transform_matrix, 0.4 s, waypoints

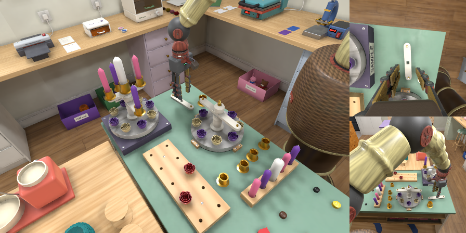R 676 107 77, -1 0 -100, -51 -86 0, 49. Camera 468 812 639, 25 -67 -70, -96 -28 -7
matrix: 0.858 -0.514 -0.008 0.676 -0.514 -0.858 0.001 0.107 -0.007 0.003 -1.000 0.077; gripper: 0.049

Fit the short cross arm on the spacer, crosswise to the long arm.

matrix: 0.857 -0.515 0.005 0.686 -0.515 -0.857 0.002 0.099 0.003 -0.004 -1.000 0.047
